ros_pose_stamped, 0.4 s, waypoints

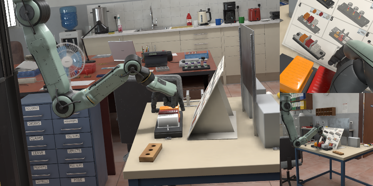R 603 28 83, 1 31 -95, 100 -3 0, 73, tips 19 -6 149, 19 119 150, 8 52 85, -13 49 75. Base. Camera 655 -1916 557, -8 98 -20, 99 7 -9
pose: {position: {x: 0.6035, y: 0.0279, z: 0.0825}, orientation: {x: -0.710, y: -0.687, z: -0.113, w: 0.107}}
gripper: {position: 0.0727}
thumb: {thumb_x: 0.0190, thumb_y: -0.0064, thumb_z: 0.1486}
index: {index_x: 0.0187, index_y: 0.1188, index_z: 0.1498}
middle: {middle_x: 0.0079, middle_y: 0.0520, middle_z: 0.0845}
ring: {ring_x: -0.0134, ring_y: 0.0494, ring_z: 0.0749}
base: {forward: 0.0000, left: 0.0000, turn_left: 0.000}

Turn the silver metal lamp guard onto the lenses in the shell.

pose: {position: {x: 0.6242, y: 0.0927, z: 0.1107}, orientation: {x: -0.708, y: -0.685, z: -0.121, w: 0.116}}
gripper: {position: 0.0750}
thumb: {thumb_x: 0.0191, thumb_y: -0.0081, thumb_z: 0.1486}
index: {index_x: 0.0198, index_y: 0.1197, index_z: 0.1498}
middle: {middle_x: 0.0079, middle_y: 0.0529, middle_z: 0.0895}
ring: {ring_x: -0.0134, ring_y: 0.0484, ring_z: 0.0797}
